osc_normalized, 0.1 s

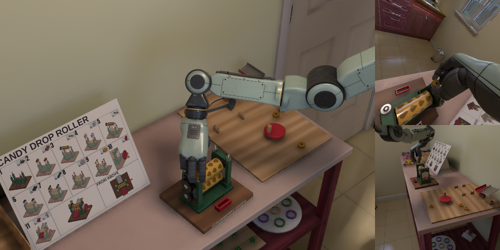R 552 443 174, -1 0 -100, -54 84 0, 16, tips 19 39 148, 31 75 150, 7 73 149, -13 50 70. Base. Camera -197 1321 1358, 51 -56 -66, -74 -67 0

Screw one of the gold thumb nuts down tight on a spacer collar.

[-0.003, 0.001, 0.000, -0.001, 0.002, -0.178, 0.99, 0.000, -0.016, 0.010, -0.003, 0.010, 0.004, 0.000, 0.007, 0.007, 0.000, 0.004, -0.006, 0.000, 0.000, 0.000]
